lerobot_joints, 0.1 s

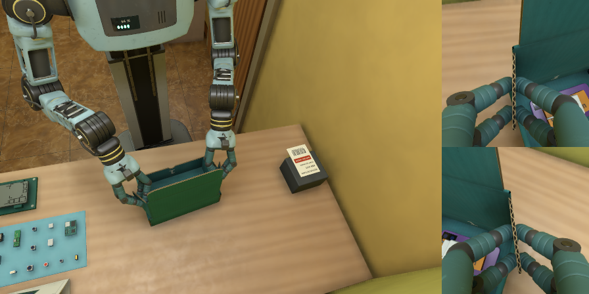R joints 0 17 -18 123 12 -77 99, 489 -146 166, 60 19 -78, 29 -96 0, 0, tips 18 -8 130, 19 5 130, -19 9 131, -19 -4 130. L joints 3 9 -24 119 5 -78 99, 494 89 167, 59 -21 -78, -33 -94 1, 0, tips 19 4 130, 19 -8 130, -19 -8 131, -19 5 131. Torso joints 756. Base. Camera 791 -126 915, -43 29 -86, 40 91 11
{"right_j1.pos": -0.1, "right_j2.pos": 17.2, "right_j3.pos": -18.1, "right_j4.pos": 122.7, "right_j5.pos": 11.8, "right_j6.pos": -77.2, "right_j7.pos": 99.1, "right_grip.pos": 0, "right_thumb_x.pos": 18.4, "right_thumb_y.pos": -7.7, "right_thumb_z.pos": 129.5, "right_index_x.pos": 18.6, "right_index_y.pos": 5.1, "right_index_z.pos": 130.3, "right_middle_x.pos": -18.6, "right_middle_y.pos": 8.9, "right_middle_z.pos": 131.2, "right_ring_x.pos": -18.6, "right_ring_y.pos": -3.7, "right_ring_z.pos": 129.8, "left_j1.pos": 3.1, "left_j2.pos": 9.3, "left_j3.pos": -24.1, "left_j4.pos": 118.7, "left_j5.pos": 5.0, "left_j6.pos": -78.5, "left_j7.pos": 99.1, "left_grip.pos": 0, "left_thumb_x.pos": 18.7, "left_thumb_y.pos": 4.4, "left_thumb_z.pos": 130.4, "left_index_x.pos": 18.6, "left_index_y.pos": -7.8, "left_index_z.pos": 130.5, "left_middle_x.pos": -18.6, "left_middle_y.pos": -7.5, "left_middle_z.pos": 131.1, "left_ring_x.pos": -18.6, "left_ring_y.pos": 4.8, "left_ring_z.pos": 130.6, "t1.pos": 755.9, "forward.pos": 0.0, "left.pos": 0.0, "turn_left.pos": 0.0}

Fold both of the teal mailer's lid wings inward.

{"right_j1.pos": 0.9, "right_j2.pos": 21.9, "right_j3.pos": -15.6, "right_j4.pos": 121.5, "right_j5.pos": 23.7, "right_j6.pos": -74.7, "right_j7.pos": 89.4, "right_grip.pos": 0, "right_thumb_x.pos": 18.4, "right_thumb_y.pos": -9.7, "right_thumb_z.pos": 129.5, "right_index_x.pos": 18.6, "right_index_y.pos": 7.1, "right_index_z.pos": 130.3, "right_middle_x.pos": -18.6, "right_middle_y.pos": 10.9, "right_middle_z.pos": 131.2, "right_ring_x.pos": -18.6, "right_ring_y.pos": -5.7, "right_ring_z.pos": 129.8, "left_j1.pos": 3.5, "left_j2.pos": 11.1, "left_j3.pos": -23.0, "left_j4.pos": 118.5, "left_j5.pos": 9.7, "left_j6.pos": -77.8, "left_j7.pos": 95.2, "left_grip.pos": 0, "left_thumb_x.pos": 18.6, "left_thumb_y.pos": -20.5, "left_thumb_z.pos": 114.1, "left_index_x.pos": 18.6, "left_index_y.pos": 27.2, "left_index_z.pos": 103.5, "left_middle_x.pos": -18.6, "left_middle_y.pos": 31.4, "left_middle_z.pos": 101.1, "left_ring_x.pos": -18.6, "left_ring_y.pos": -30.2, "left_ring_z.pos": 102.8, "t1.pos": 756.0, "forward.pos": 0.1, "left.pos": 0.1, "turn_left.pos": 0.0}
